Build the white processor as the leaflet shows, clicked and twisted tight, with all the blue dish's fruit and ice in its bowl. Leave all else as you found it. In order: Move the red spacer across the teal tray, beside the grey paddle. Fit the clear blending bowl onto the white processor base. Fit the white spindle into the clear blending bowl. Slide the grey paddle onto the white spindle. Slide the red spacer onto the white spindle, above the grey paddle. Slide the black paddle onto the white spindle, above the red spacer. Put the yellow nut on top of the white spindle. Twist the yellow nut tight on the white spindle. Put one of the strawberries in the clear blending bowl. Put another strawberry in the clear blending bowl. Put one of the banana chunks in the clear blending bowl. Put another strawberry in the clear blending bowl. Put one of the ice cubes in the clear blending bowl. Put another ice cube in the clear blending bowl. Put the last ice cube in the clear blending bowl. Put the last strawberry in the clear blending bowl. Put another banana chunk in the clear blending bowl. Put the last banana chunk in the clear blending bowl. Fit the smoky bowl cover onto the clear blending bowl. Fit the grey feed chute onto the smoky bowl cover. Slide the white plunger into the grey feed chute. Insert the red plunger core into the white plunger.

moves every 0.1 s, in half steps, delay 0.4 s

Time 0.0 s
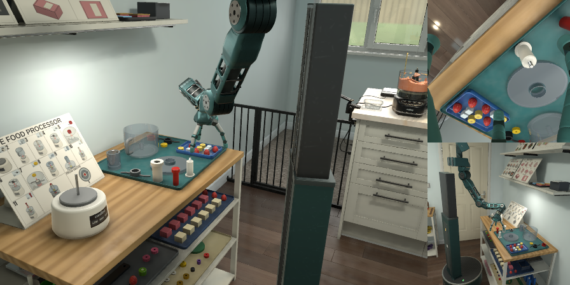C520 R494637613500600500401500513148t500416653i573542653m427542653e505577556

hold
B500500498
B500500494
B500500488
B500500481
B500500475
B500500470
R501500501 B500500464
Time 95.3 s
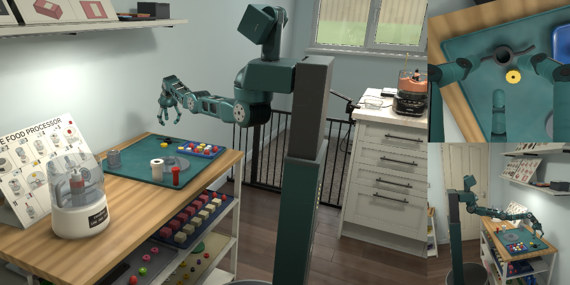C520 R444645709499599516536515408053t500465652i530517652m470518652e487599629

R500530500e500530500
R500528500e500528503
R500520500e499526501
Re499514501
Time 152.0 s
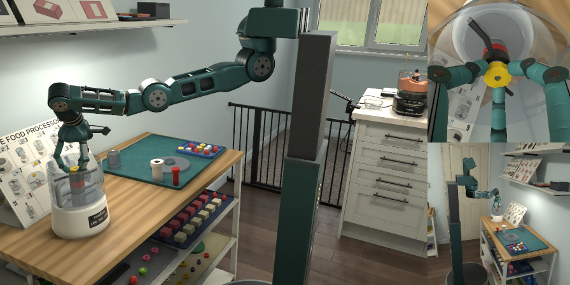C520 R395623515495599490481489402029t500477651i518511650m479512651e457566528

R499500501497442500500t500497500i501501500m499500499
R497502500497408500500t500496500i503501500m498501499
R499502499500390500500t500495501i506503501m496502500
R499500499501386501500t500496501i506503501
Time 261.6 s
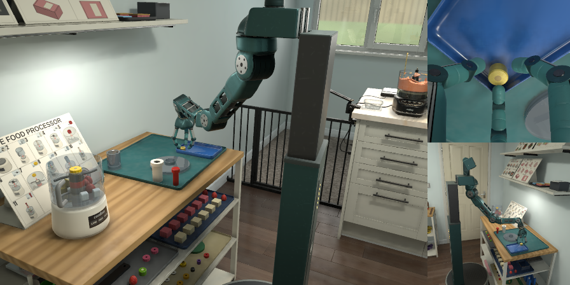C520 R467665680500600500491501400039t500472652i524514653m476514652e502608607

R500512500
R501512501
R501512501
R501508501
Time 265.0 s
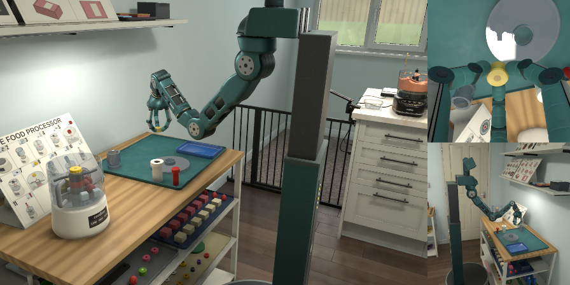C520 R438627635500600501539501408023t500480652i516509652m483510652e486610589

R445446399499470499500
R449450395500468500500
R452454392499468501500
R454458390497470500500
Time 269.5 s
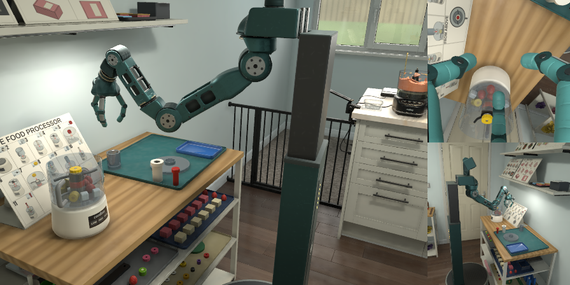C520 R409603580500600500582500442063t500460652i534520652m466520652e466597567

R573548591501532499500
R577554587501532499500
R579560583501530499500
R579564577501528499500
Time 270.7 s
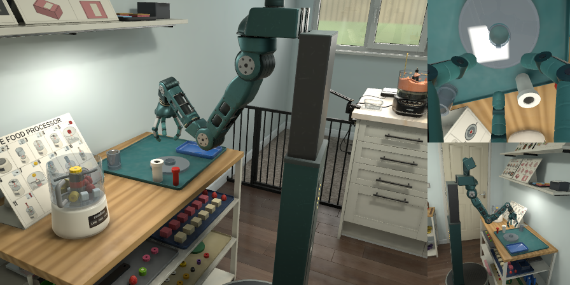C520 R453642633500600499530499405063t500460652i535520652m466520652e503622582

hold
R500500500
R500502500500502500500
R499518501
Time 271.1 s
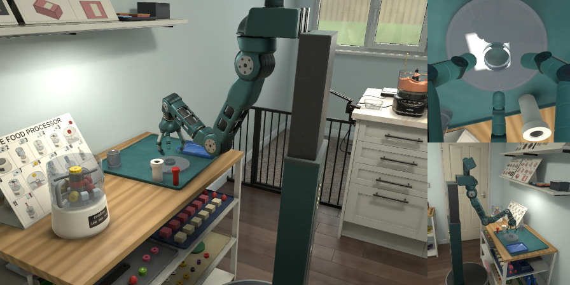C520 R454654634500600499529499404063t500460652i535520652m466520652e506624580

R499534501
R500542500
R500542500501500501500
R500536500
R501526499
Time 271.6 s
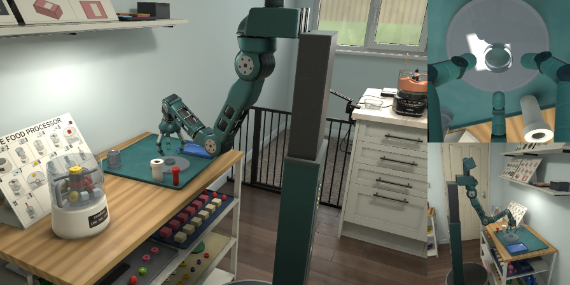C520 R454657634500600499528499404063t500460652i535520652m466520652e507624579

R501514499
hold
hold
R500500500t500502500i498499500m502499500
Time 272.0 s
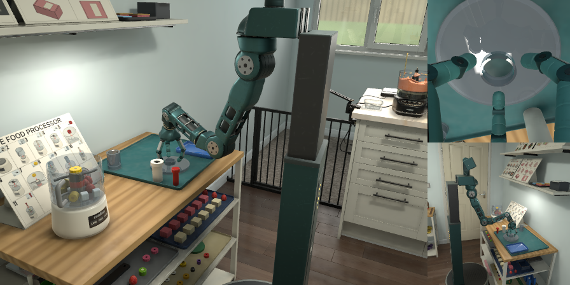C520 R454665634500600500528500404063t500460652i535520652m466520652e509625578

Rt500508500i493496500m507496500
Rt500511500i490494500m510494500
Rt500511500i490494500m510494500
Rt500503499i496498499m504498499
Rt500514494i483490491m519489491
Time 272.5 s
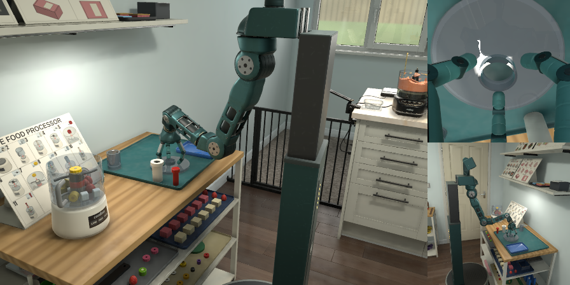C520 R454666634500600500528500404058t500463652i532519652m468519652e509625577

Rt500527487i469482480m533481479
Rt500532483i463479474m539478473
R500496500i465480476
R500478500
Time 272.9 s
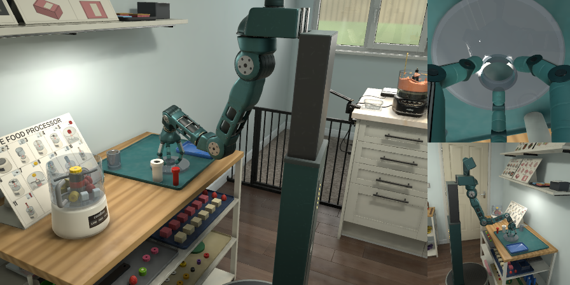C520 R454666634500600500528500404044t500469652i525515652m473516652e509625577

R497454500
R493428495
R488410487500496500500
R477400472500490500500
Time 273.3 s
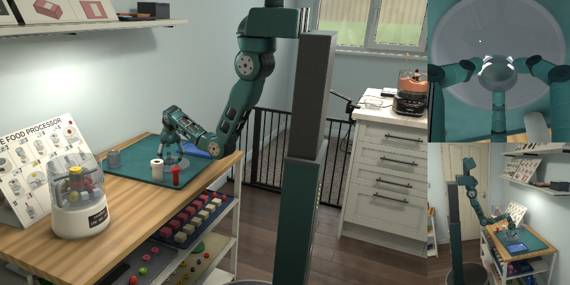C520 R454664634500600500528500404042t500470651i524514651m474515652e509625578

R464398457499486499500
R450408443499482499500
R442422431499478499500
R435432424499476499500
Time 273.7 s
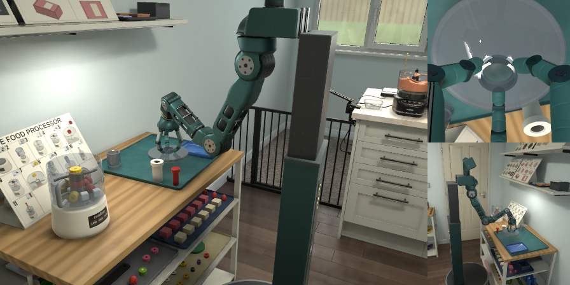C520 R451646631499600501531501405042t500470651i524514651m474515652e503622580

R433436421500474500500
R433442415500472500500
R436446412500472500500
R439448410497474500500
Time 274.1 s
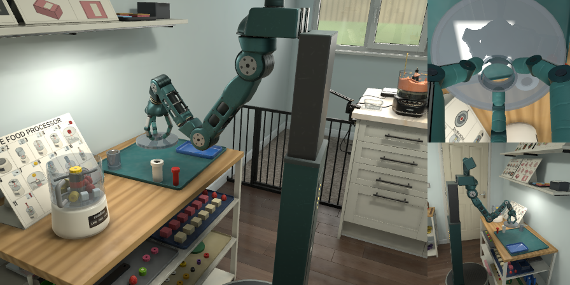C520 R439629617500600500546500411042t500470651i524514651m474515652e490616580

R442452407497474500500
R445458404499472501500
R448462399500472500500
R449466395500472500500
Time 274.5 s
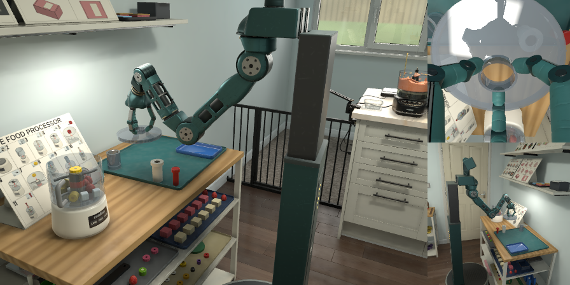C520 R424617598500600500563500422042t500470651i524514651m474515652e478608573

R452472395499472501500
R456476391499470501500
R459482388499470501500
R464486387499472501500i465480477m537477474
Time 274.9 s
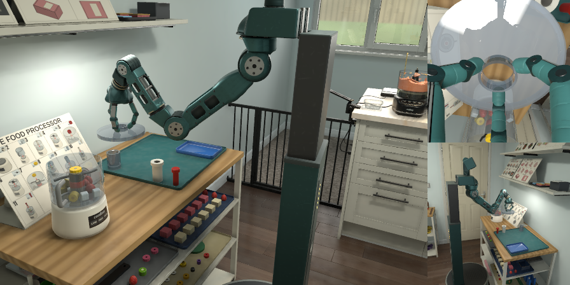C520 R412608577501600501578500437042t500470651i524514651m474515652e468601562

R468492385499472501500m537477474
R471496383499472501500m537477474
R474502386499474501500m537477474
R479506389499474501500m537477473
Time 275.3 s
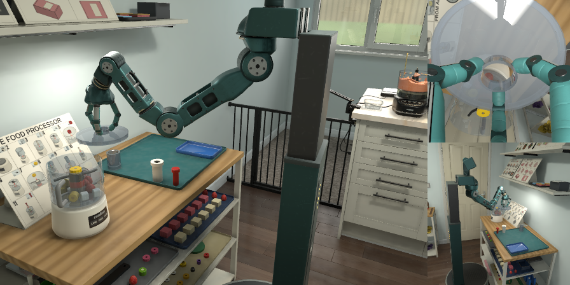C520 R403604553501600500590500456042t500470651i524514651m474515652e464594550

R483510396499476501500m537477473
R488512422500482503500m537477474
R494514452500490503500m537477474
R498510480499496501500m537477474
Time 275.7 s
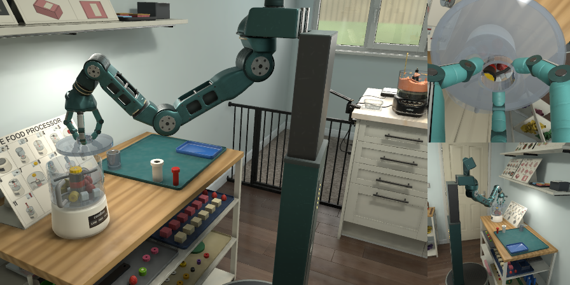C520 R396605528501600500597499475042t500470651i524514651m474515651e463588537

R500502497m537477474
Rm537476474
Rm537476474
Rm537476474
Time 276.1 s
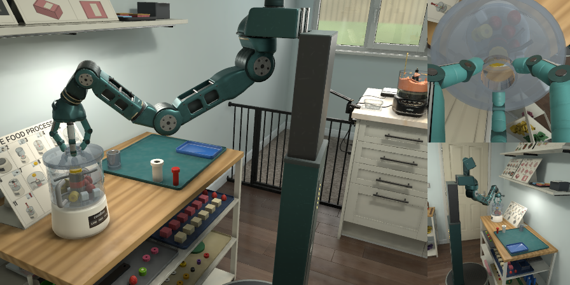C520 R394608515500600500599500484042t500470651i524514651m474515651e463587532

Rm537476474
R500502500i466480478m537476474
R501512499m537476474
R504522499499500501500m537476474
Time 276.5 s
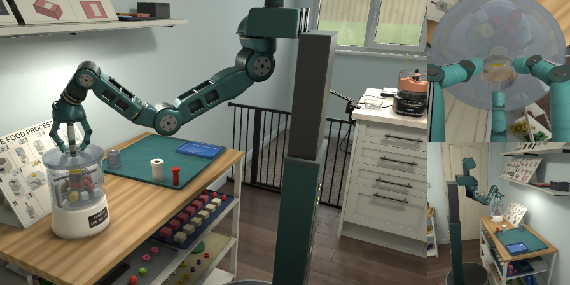C520 R394608515500600500599500484042t500470651i524514651m474515651e463587532

R504522499m537476474
R501520499m537476474
R500516500500508500500m537476474
R500510500500518500500m537476474
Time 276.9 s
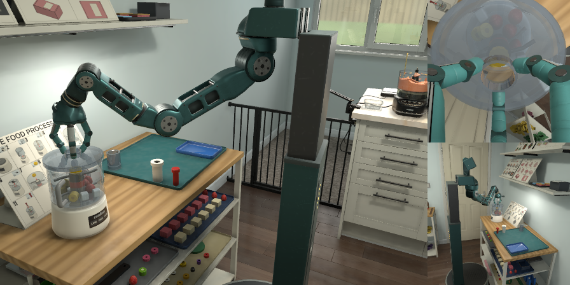C520 R395610515499600499599500484042t500470651i524514651m474515651e464589532

R500504500501530501500m537476474
R500504500500542500500m537476474
R500504500501546499500m537476474
R500504500501548499500m537476474
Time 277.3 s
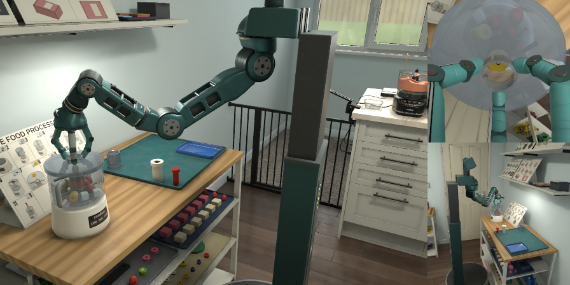C520 R395614515499600499597501478042t500470651i524514651m474515651e466590532

R501504501500546500500m537476474
R501504501500544500500m537476474
R500504503501538499500m537476473
R500504503501532499500m537476473
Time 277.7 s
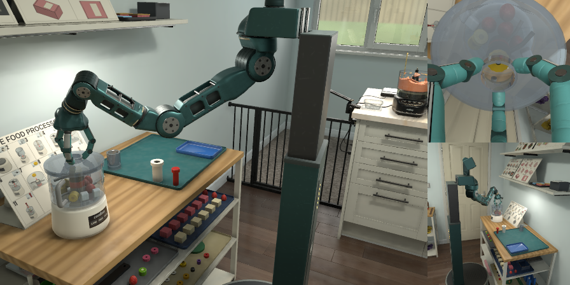C520 R395614515499600500585501448042t500470651i524514651m474515651e465587529

R500504503500528500500m537475473
R500504503500526500500m537475473
R500504503501518499500m536475474
R501504501501510499500m537475473
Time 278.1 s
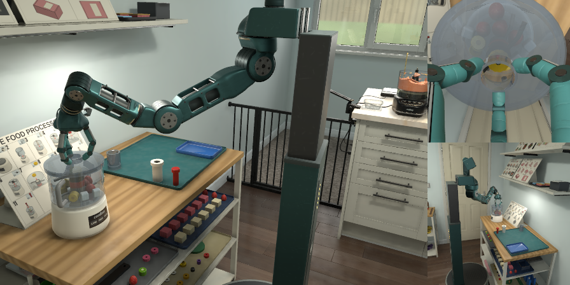C520 R395614515499600500568501427042t500470651i524514651m474515651e463582527

Rm537475473
Rm537475473
Rt500523490i472484485m529480482
Rt500508497i490494496m511493496
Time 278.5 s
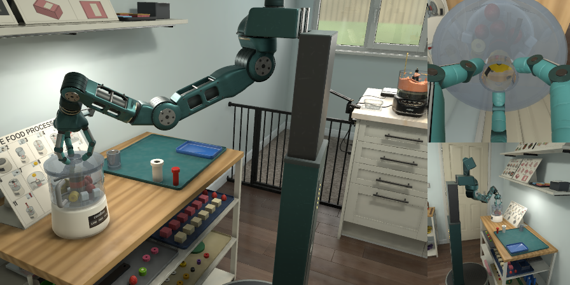C520 R395614515499600501561501421042t500471651i525515651m474515651e462580526

R501502501t500499500i500500501m500500501
R501500501t500499500i501500500m499500500
R503494500t500498500i501501500m499500500
R501474501t500498500i501501500m499500500
R498448504t500495500i505503500m496502499
R496420522t500488501i511506501m490506500
R492406545m491505500
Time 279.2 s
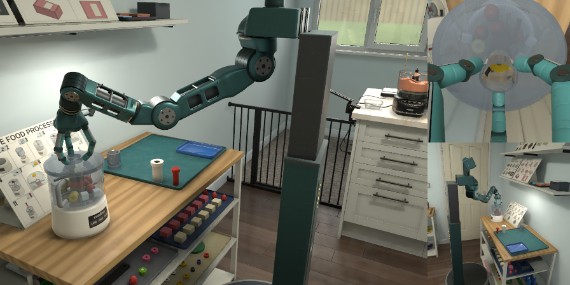C520 R395613515499600501560501420047t500469651i527516652m471517652e462580526

R488414576t500493501i507504501
R484434601
R484464615499498499500t500498500i502501500
R488490620t500499500
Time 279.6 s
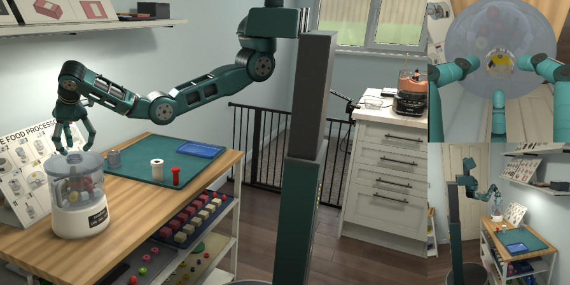C520 R394600518499600501559501419064t500460652i534520652m465520652e459572527

R494520620
R498542616
R498558610501498499500
R500566609
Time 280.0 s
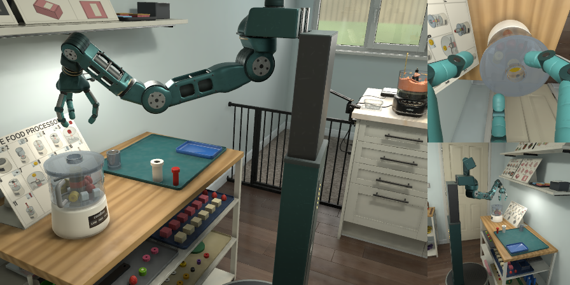C520 R392589540499600500559501419073t500455652i539522653m461522652e454571541

R500568606
R503566606
R503566606
R501566605500498500500
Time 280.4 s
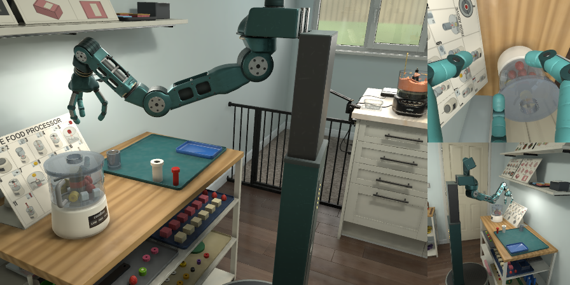C520 R392598565500600500560500420073t500455652i539523653m461522652e456581556

R500566606
R500566606
R500568606
R500568606
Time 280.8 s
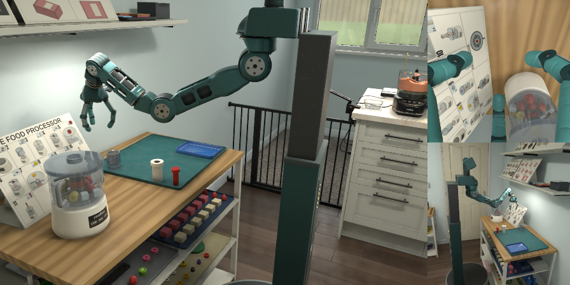C520 R392613588500600500560500420074t500455652i539523653m461522652e460588569

R500568598501498501500
R501568584
R501564554
R499552523
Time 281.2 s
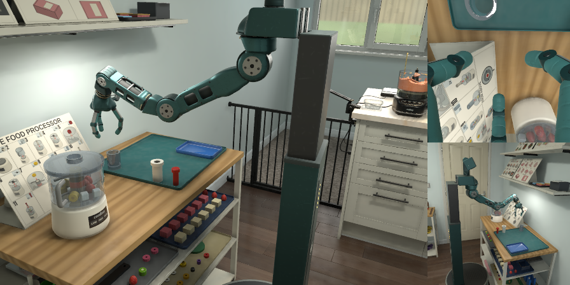C520 R393628612501600500561499421074t500455652i539523653m461522652e464589581

R498528504
R499508499
hold
hold
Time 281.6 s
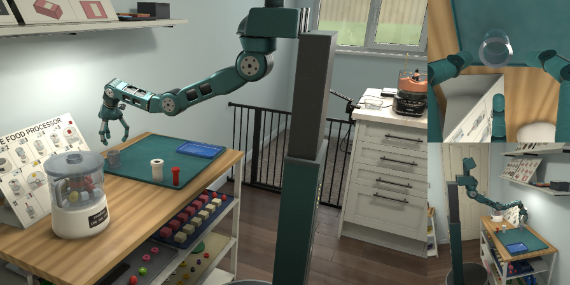C520 R394642627501600500562499421074t500455652i539523653m461522652e465587587

R500518500499500501500
R500538500
R500546500
R499542501
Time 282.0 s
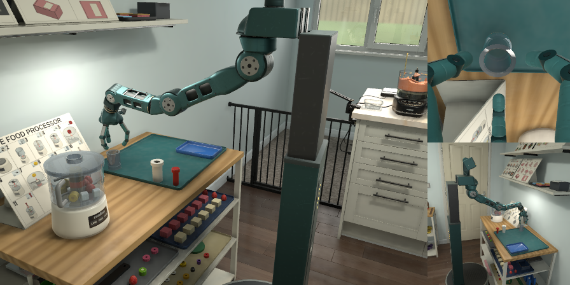C520 R393645627500600500562500421074t500455652i539523653m461522652e465587587

R500536500
R500528500
R500516500
hold
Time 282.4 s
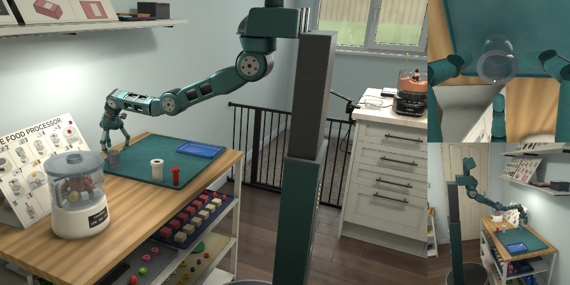C520 R393652627500600500562500421074t500455652i539523653m461522652e464586588

hold
hold
R500500500t500505500i495497500m505497500
Rt500511500i490494500m509495500
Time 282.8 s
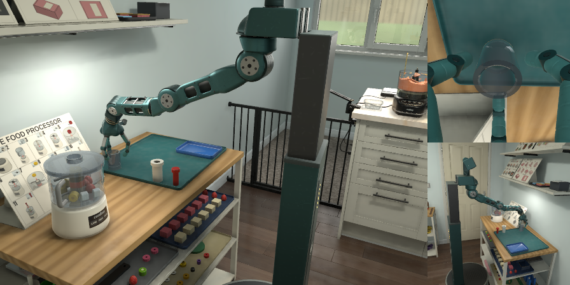C520 R393657627500600500562500421074t500455652i539523653m461522652e463584588

Rt500512500i489494500m510494500
Ri493496500
Rt500508498i489494496m511494497
Rt500521491i474485486m527485487
Rt500533484i462478475m539477475
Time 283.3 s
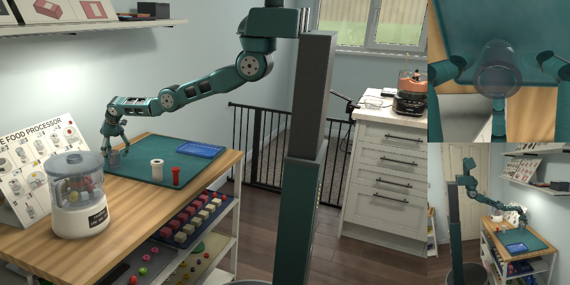C520 R393657627500600500562500421059t500463652i533519653m467519652e463584588

Rm539477475
R500488500
R500468500
R499444490
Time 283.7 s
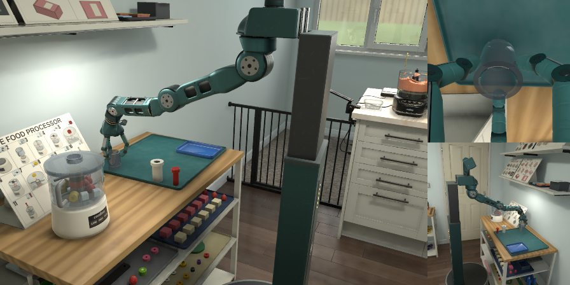C520 R393657627500600500562500421051t500466652i528516652m470517652e463584588

R500422476
R499416449500498500500
R496422422
R496428404500496500500
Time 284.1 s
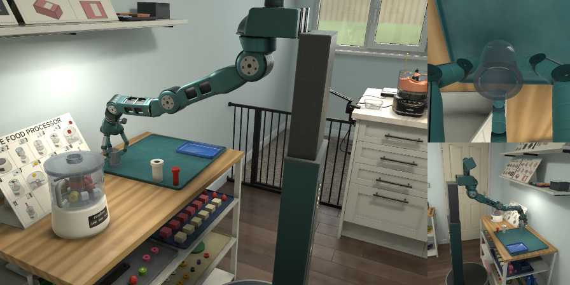C520 R393653627500600500561500421050t500466652i528516651m470517651e465588587

R496432398
R496434398499496499500
R494434399
R494432399500498497500
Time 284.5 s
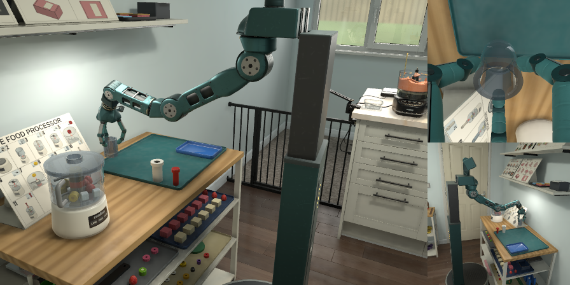C520 R393636614499600500562501422050t500466652i528516651m470517651e465593579

R496432398500496497500
R496432398499496499500
R496432398500496500500
R496434398
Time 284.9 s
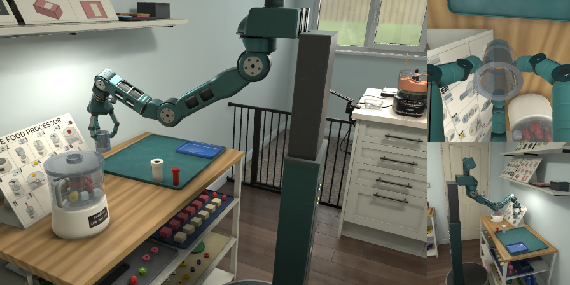C520 R391621592499600500564501423050t500466652i528516651m470517651e462591568

R497438397499496499500
R500444394499496499500
R506452391
R510462387500496500500
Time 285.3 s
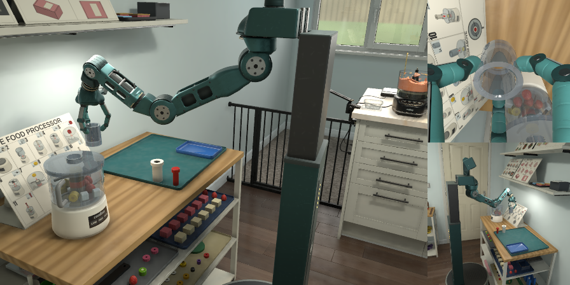C520 R390607570499600500566501425050t500466652i528516651m470517651e457584556

R513472384
R519486388499496499500
R522496390499496499500
R521504407500496500500
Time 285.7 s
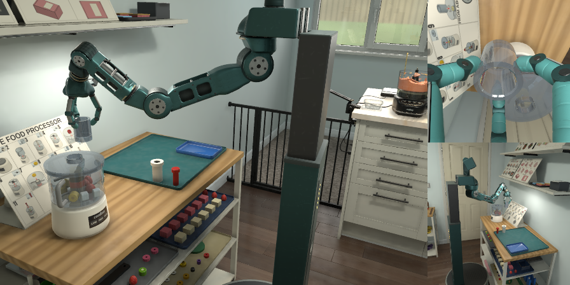C520 R390595547499600500568500427050t500466652i528516651m470517651e455575542

R518506431
R512506459
hold
R500500500
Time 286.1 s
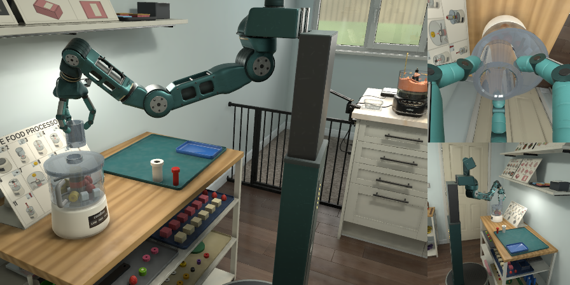C520 R394593522500600500570500429050t500466652i528516651m470517651e458572528

hold
hold
hold
hold
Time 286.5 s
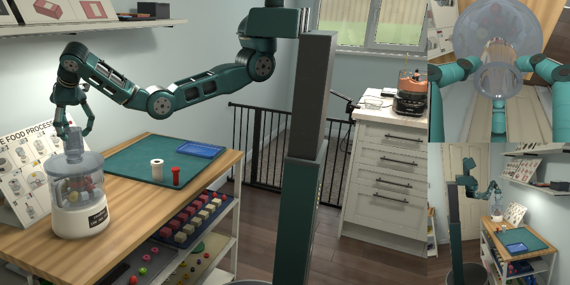C520 R395594515500600500571500429050t500466652i528516651m470517651e459571525

hold
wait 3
R499510499t500531485i463479478m538477476
R499522499499500501500i463479478m538476476
R500524500i463479478m538476476
